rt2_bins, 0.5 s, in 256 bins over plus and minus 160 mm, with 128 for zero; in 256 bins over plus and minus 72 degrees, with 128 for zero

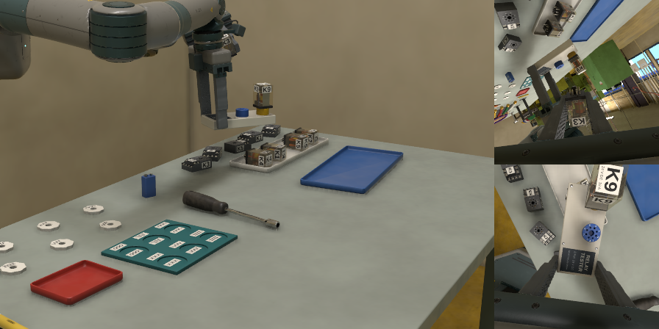R 564 -283 923, 7 2 -100, 32 -95 0, 71. L 615 -135 1061, 23 -94 -26, 92 13 37, 34. Camera 344 -2063 1340, 16 95 -28, 99 -16 1

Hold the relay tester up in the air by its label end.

0 150 191 147 129 127 123 133 153 136 126 103 151 130 207
